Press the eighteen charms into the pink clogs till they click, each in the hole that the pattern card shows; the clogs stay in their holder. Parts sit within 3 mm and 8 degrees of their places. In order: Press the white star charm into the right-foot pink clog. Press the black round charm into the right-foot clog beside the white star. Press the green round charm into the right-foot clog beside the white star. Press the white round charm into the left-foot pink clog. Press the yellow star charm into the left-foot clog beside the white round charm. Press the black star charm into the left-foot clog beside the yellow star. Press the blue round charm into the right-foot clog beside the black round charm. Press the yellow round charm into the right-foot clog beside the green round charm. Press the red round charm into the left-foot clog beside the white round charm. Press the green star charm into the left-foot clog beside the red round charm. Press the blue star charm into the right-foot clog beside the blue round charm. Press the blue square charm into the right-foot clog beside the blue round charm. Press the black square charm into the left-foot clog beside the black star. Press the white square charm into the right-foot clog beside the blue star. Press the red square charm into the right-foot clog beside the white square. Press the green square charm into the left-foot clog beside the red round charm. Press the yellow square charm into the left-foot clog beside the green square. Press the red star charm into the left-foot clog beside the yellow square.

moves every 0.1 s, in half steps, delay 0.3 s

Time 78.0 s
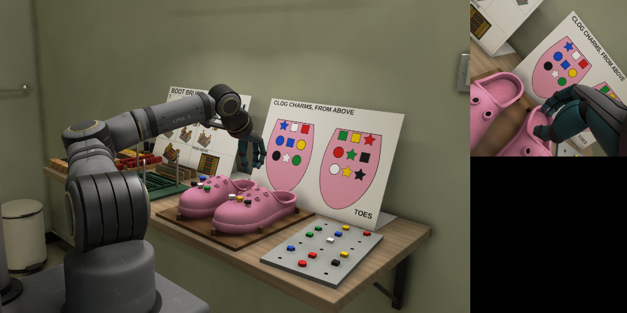C514 R515574520505600506569493572025t512520605i520558606m506558605e430549458

R631522444497500503500e604492513
R629528445497500503500e607500507
R627536444497500503500e607506501
R624546447e607512494
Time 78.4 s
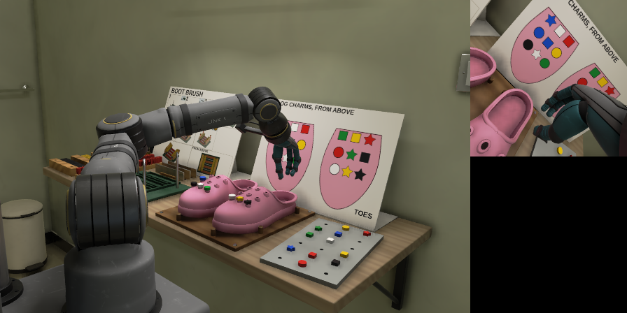C514 R536576511503600503569496572025t512520605i520558606m506558605e445545462

R616562451497500503500e603522489
R605576455
R580584465
R555582474
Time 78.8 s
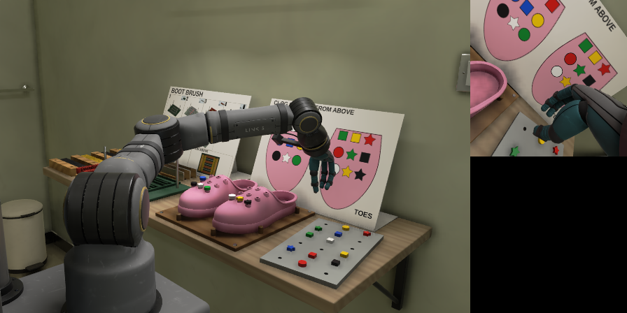C514 R557582502501600501569499572025t512520605i520558606m506558605e463546463

R528572487500502500500
R513558494
R505542498
R501530498e499520502
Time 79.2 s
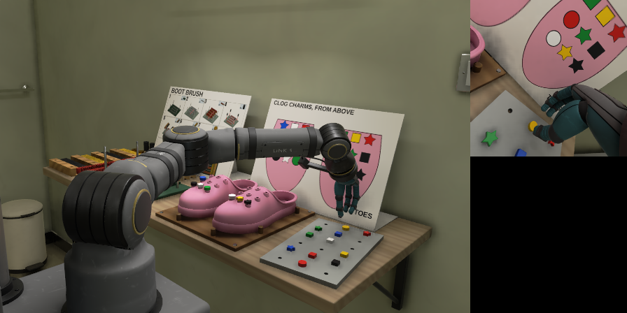C514 R570596496500600500569500573025t512520605i520558606m506558605e477550460

R501518498
hold
hold
hold
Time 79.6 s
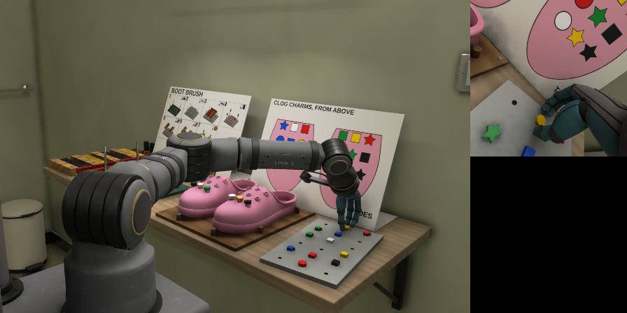C514 R571603496500600500569500572025t512520605i520558606m506558605e478554460

Rt500507500i500493500m500495500
hold
Rm500494500
Rt500506500i500492499m500494500
Rt500501500i500492500m500494500
